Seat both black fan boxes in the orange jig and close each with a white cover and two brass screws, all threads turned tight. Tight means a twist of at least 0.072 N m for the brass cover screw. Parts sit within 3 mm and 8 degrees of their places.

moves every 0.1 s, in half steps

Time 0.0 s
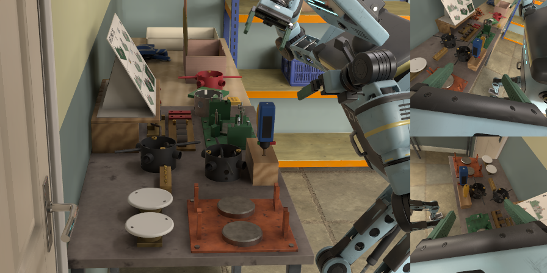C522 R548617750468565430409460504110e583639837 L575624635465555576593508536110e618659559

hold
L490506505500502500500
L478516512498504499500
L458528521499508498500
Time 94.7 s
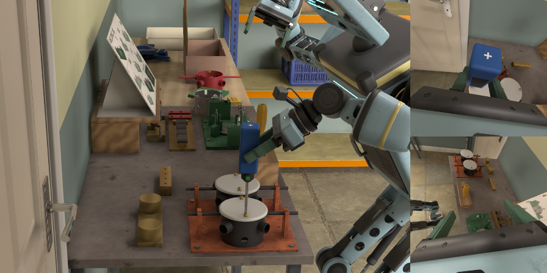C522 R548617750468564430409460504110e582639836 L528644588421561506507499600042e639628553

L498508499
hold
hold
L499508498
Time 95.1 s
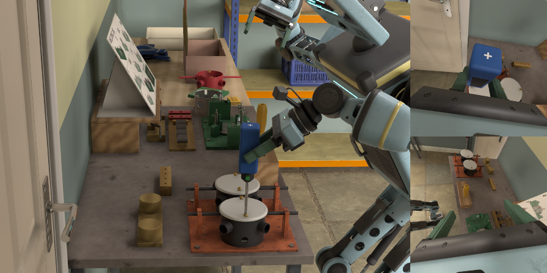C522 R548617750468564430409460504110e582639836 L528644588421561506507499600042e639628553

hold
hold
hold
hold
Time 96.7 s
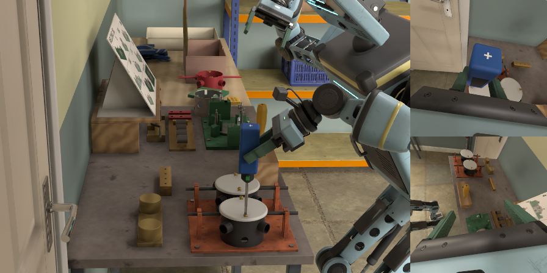C522 R548617750468564430409460504110e582639836 L528644588421561506507499600042e639628553

hold
hold
hold
hold
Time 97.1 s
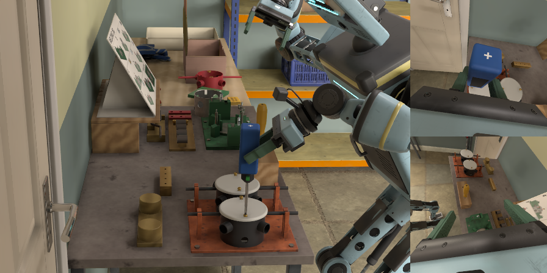C522 R548617750468564430409460504110e582639836 L528644588421561506507499600042e639628552

hold
hold
hold
hold
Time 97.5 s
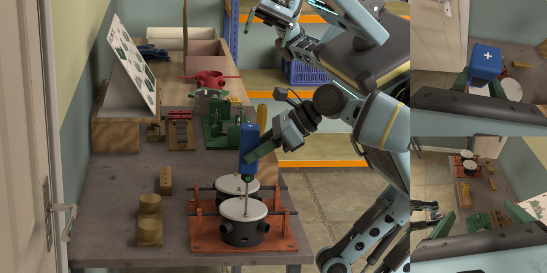C522 R548617750468564430409460504110e582639836 L528644588421561506507499600042e639628552

hold
hold
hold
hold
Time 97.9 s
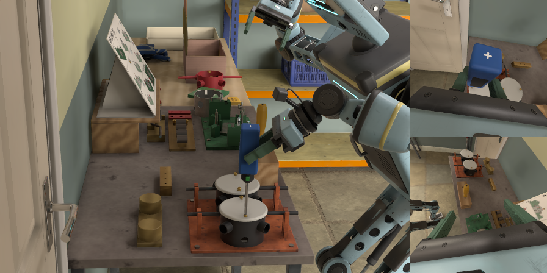C522 R548617750468564430409460504110e582639836 L528644588421561506507499600042e639628552

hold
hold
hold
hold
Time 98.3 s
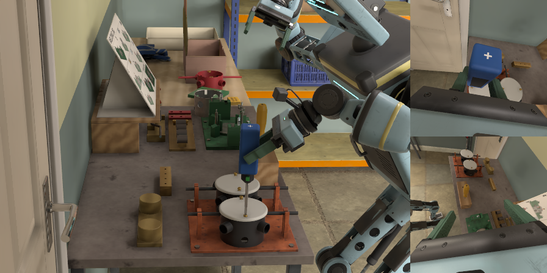C522 R548617750468564430409460504110e582639836 L528644588421561506507499600042e639628552

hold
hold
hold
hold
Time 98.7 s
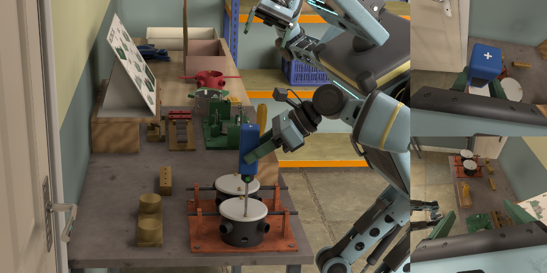C522 R548617750468564430409460504110e582639836 L528644588421561506507499600042e639628552

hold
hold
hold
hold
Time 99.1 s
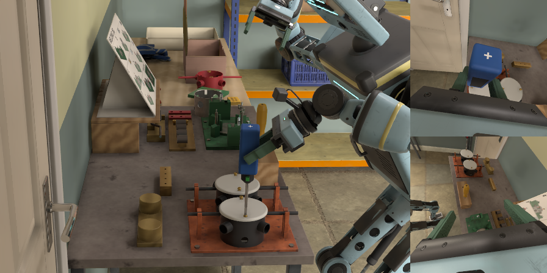C522 R548617750468564430409460504110e582639836 L528644588421561506507499600042e639628552

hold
L499508498
hold
hold
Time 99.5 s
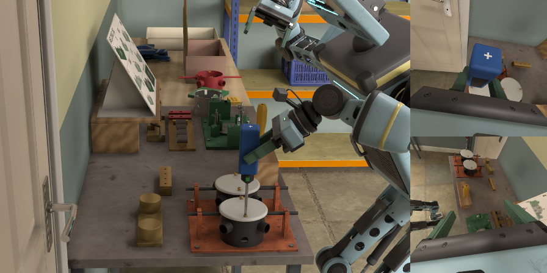C522 R548617750468564430409460504110e582639836 L528644588421561506507499600042e639628552

hold
hold
hold
hold
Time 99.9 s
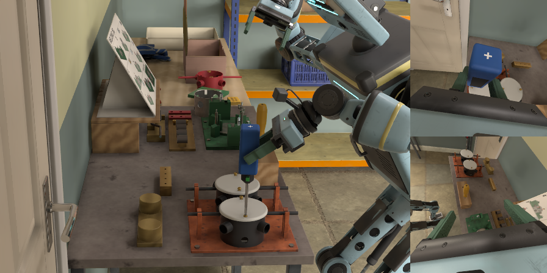C522 R548617750468564430409460504110e582639836 L528644588421561506507499600042e639628552

hold
hold
hold
hold
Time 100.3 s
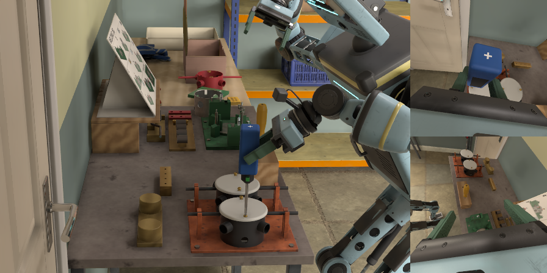C522 R548617750468564430409460504110e582639836 L528644588421561506507499600042e639628553

hold
hold
hold
L500508500
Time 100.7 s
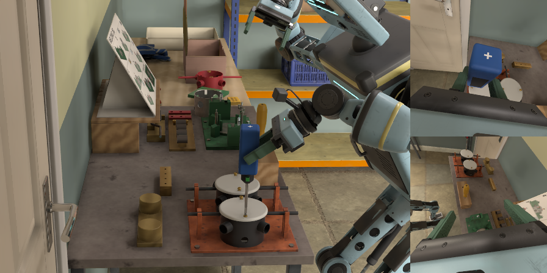C522 R548617750468564430409460504110e582639836 L528644588421561506506499600042e639628552

hold
hold
hold
L500504500
L498500499496502499500
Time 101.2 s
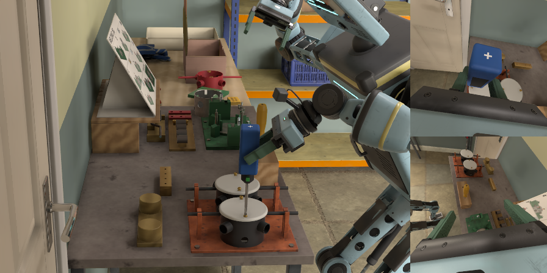C522 R548617750468564430409460504110e582640836 L528644588421561505505499600042e639628552

L498498499496490499500
L501496498498480499500
L501490498498482499500
L501480498
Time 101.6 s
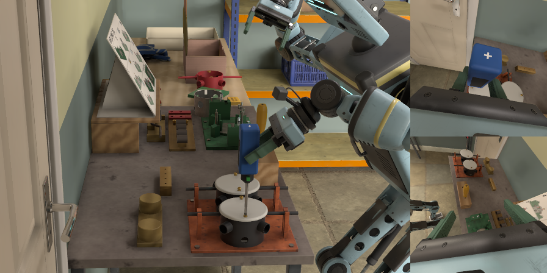C522 R548617750468565430409460504110e582639836 L528644587421562497495499600042e636627553

L500472500
L501470502
L500474508
L497480518499502502500
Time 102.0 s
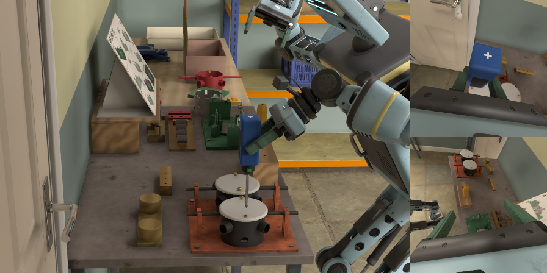C522 R548617750468565430409460504110e582639836 L528638588422562496495500600042e635626553

L494488540500504500500
L492492560500504500500
L489498572500504500500
L490504570500506500500e458486508
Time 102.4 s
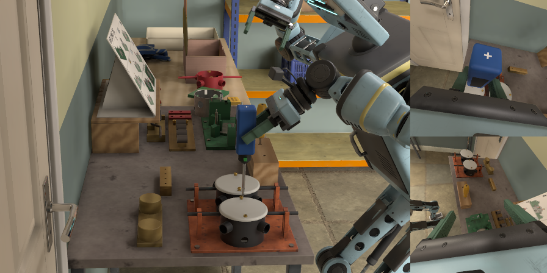C522 R548617750468565430409460504110e582639836 L526637599422562498498500600042e627623554

L494508557e469486507
L497506539
L498502522502502501500
L498500512
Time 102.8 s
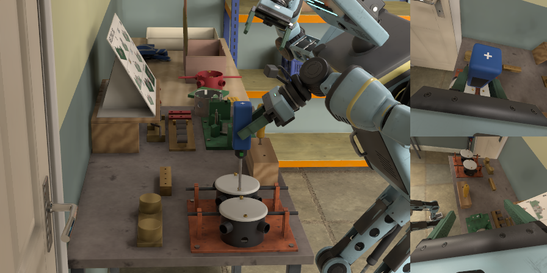C522 R548617750468565430409460504110e583639836 L525638608422562500500500600042e621621556

L501500504
hold
hold
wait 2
L506502502
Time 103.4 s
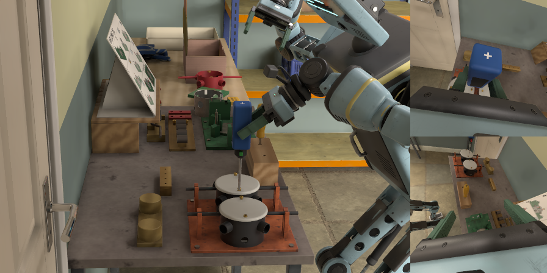C522 R548617750468565430409460504110e583639836 L525639609422562501500499600042e621621556

L510506501
L510508501
L506510500
L504512501
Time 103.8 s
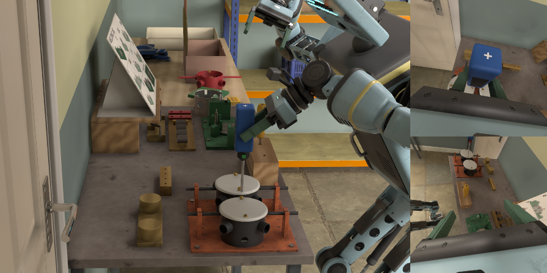C522 R548617750468564430409460504110e583639836 L527640609422562500500500600042e623622555

L502512501
L500512500
L500512500
hold
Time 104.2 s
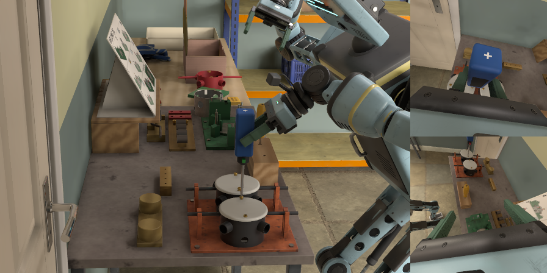C522 R548617750468564430409460504110e583639836 L527643609421562501500499600042e623623555

L502504499498500499500
hold
hold
hold
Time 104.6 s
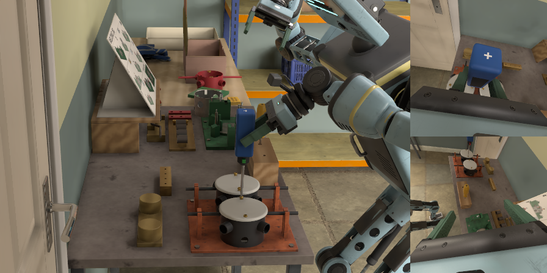C522 R548617750468564430409460504110e583639836 L527643609421561501501499600042e623624555

L501506498
L501510498
hold
hold
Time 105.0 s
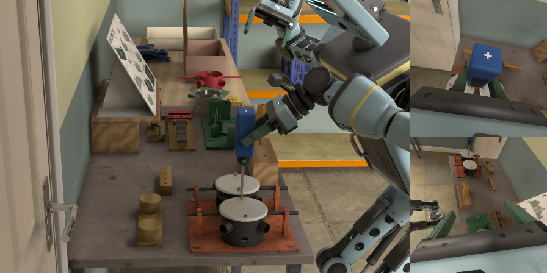C522 R548617750468564430409460504110e582639836 L527643609421561501501499600042e623624555

hold
L499510498
hold
hold
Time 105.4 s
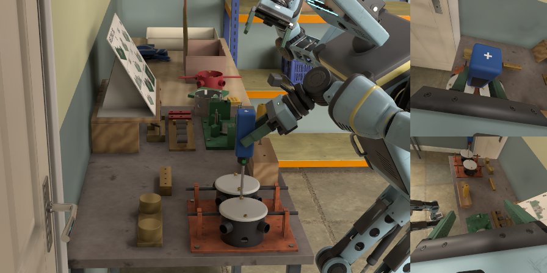C522 R548617750468564430409460504110e582639836 L527643609421561501501499600042e623624555

hold
hold
hold
L499510498
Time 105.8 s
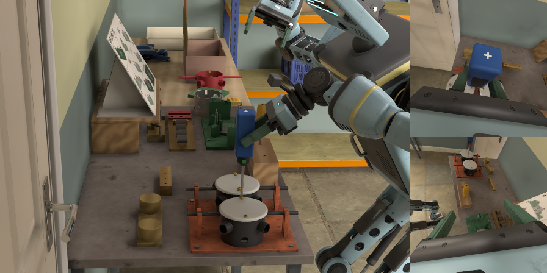C522 R548617750468564430409460504110e582639836 L527643609421561501501499600042e623624555

hold
hold
hold
hold
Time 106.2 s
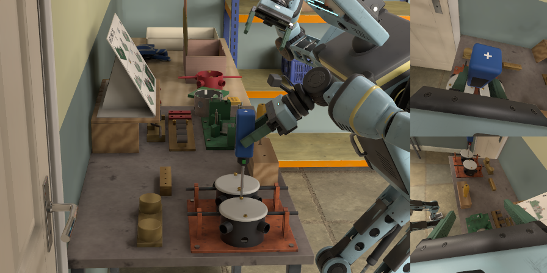C522 R548617750468564430409460504110e583639836 L527644609421561501501499600042e623624555

hold
hold
hold
L501510498
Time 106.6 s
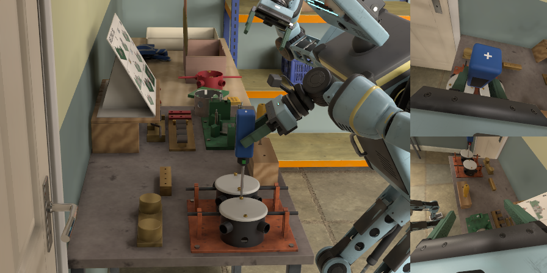C522 R548617750468564430409460504110e583639836 L527644609421561501501499600042e623624555

hold
hold
L499510498
hold
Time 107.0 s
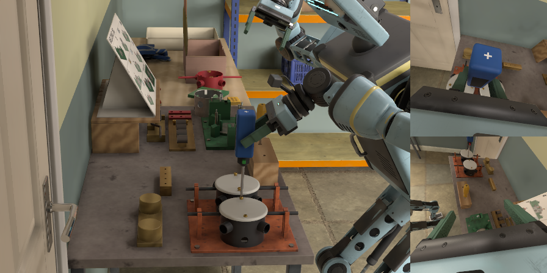C522 R548617750468564430409460504110e583639836 L527644609421561501501499600042e624624555

hold
hold
hold
hold
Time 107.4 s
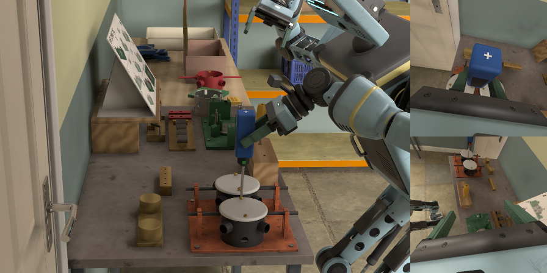C522 R548617750468564430409460504110e583639836 L527644609421561501501499600042e623624555

hold
hold
hold
hold
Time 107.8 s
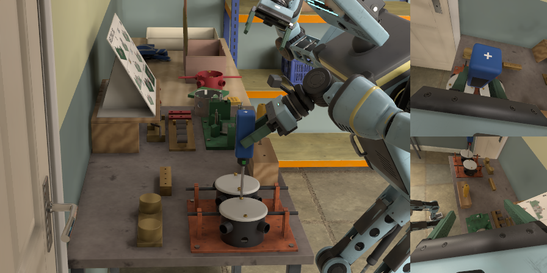C522 R548617750468564430409460504110e583639836 L527644609421561501501499600042e623624555

L498510499
hold
hold
hold
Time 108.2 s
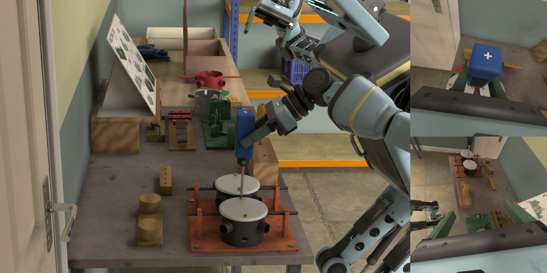C522 R548617750468564430409460504110e583639836 L527644610421561501501499600042e623624555

hold
hold
hold
hold
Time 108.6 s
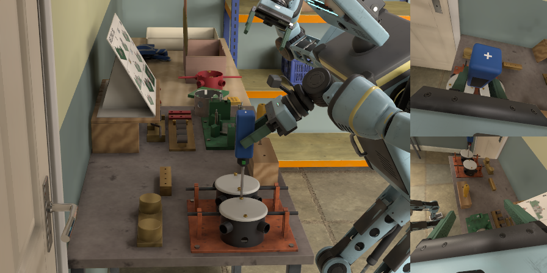C522 R548617750468564430409460504110e583639836 L527644610421561501501499600042e623624555

hold
hold
hold
hold
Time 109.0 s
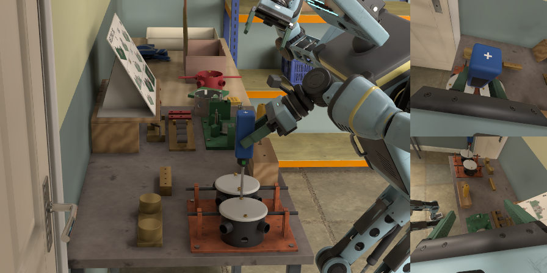C522 R548617750468564430409460504110e583639836 L527644610421561501501499600042e623624555

hold
L501510498
hold
hold
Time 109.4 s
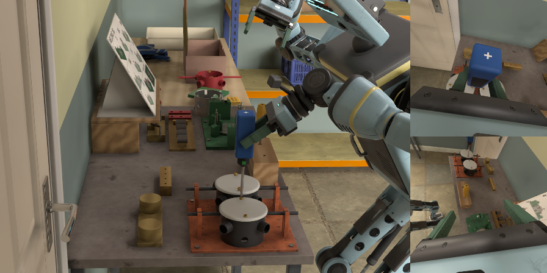C522 R548617750468564430409460504110e583639836 L527644610421561501501499600042e623624555

hold
hold
hold
hold
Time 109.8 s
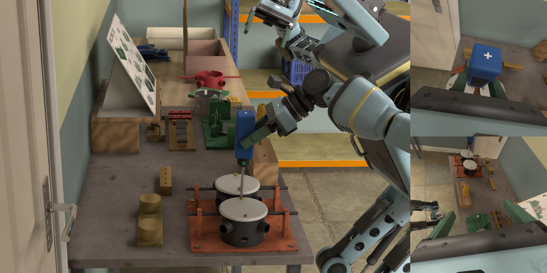C522 R548617750468564430409460504110e583639836 L527644609421561501500499600042e623624555

hold
hold
hold
hold
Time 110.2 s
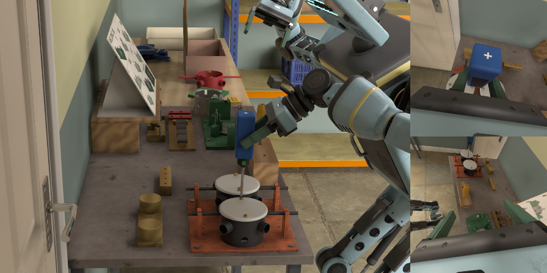C522 R548617750468564430409460504110e583639836 L527644609421561501500499600042e623624555

hold
hold
hold
hold
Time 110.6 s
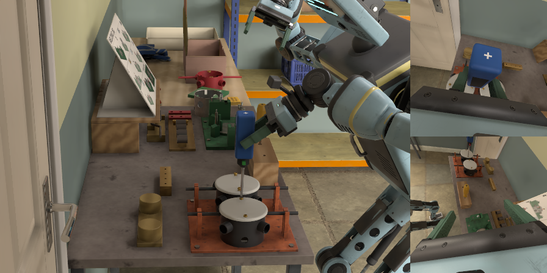C522 R548617750468564430409460504110e583639836 L527644609421561500500499600042e623624555

hold
hold
L500508500
hold
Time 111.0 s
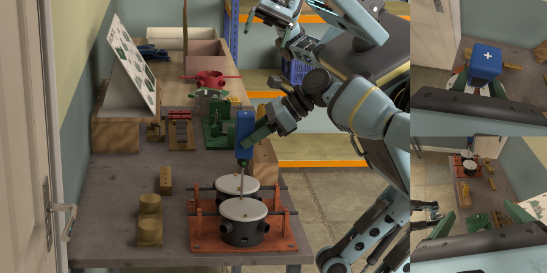C522 R548617750468564430409460504110e583639836 L527644609421561500499499600042e623624555

hold
L500504500
L500500500499502498500
L500500500499490498500
L501496498499480498500
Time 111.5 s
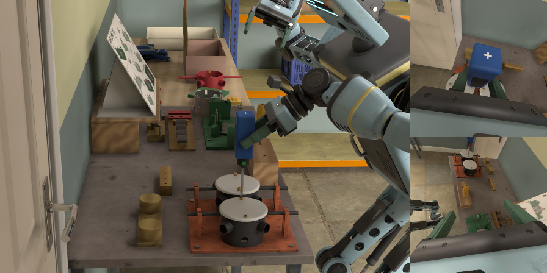C522 R548617750468565430409460504110e583639836 L527644609421562497496499600042e622624555

L500490500498484499500
L502482501
L502472499
L500468500500500500500e499480504
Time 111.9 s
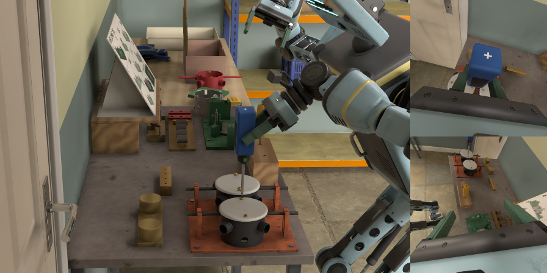C522 R548617750468565430409460504110e583639836 L527641609422562491489500599042e619622556

L498474506500504500500
L498480512500510500500
L498488522499516502500
L495492532499520502500
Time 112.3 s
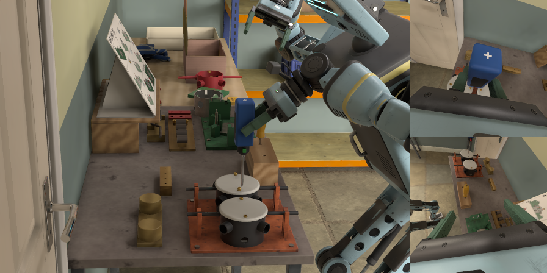C522 R548617750468564430409460504110e582639836 L526637611422562496495500600042e619619557

L492500539500522500500
L494506540500522500500
L497508530500518500500
L498506520502512501500
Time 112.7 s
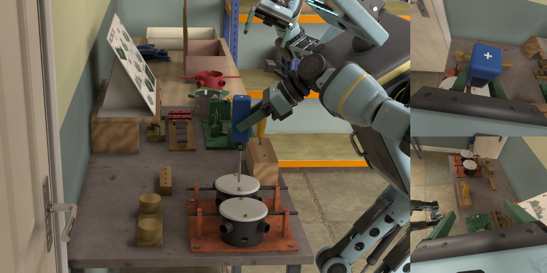C522 R548617750468565430409460504110e582639836 L525638619422562508511500599042e616620557

L498502514502508501500
hold
L499498502499502502500
hold
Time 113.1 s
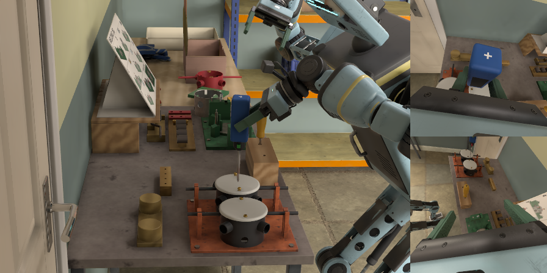C522 R548617750468565430409460504110e582639836 L525639621422562512515500599042e616620557

hold
L502500501
hold
hold
L500498500
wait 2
L504502499
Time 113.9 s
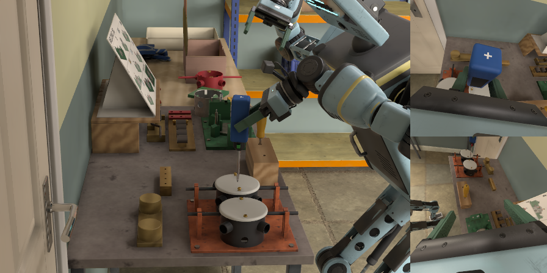C522 R548617750468565430409460504110e582639836 L525639621422562512515500599042e616621557

L508506500
L508510500
L506510500
L502512499
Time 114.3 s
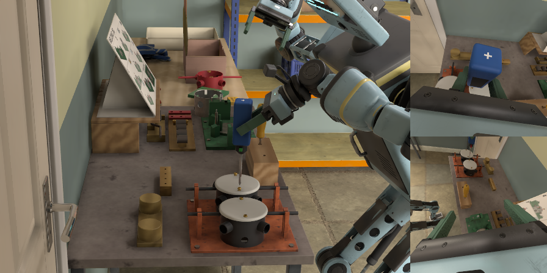C522 R548617750468564430409460504110e582639836 L526641621422562512515500599042e617622557

L500512500
L500512500
L502512501
hold
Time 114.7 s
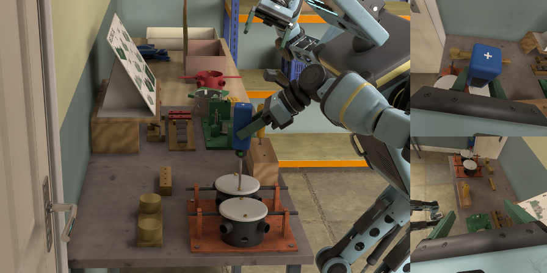C522 R548617750468564430409460504110e582639836 L526643621422561512515499599042e618623556

L500504500498500499500
hold
hold
hold
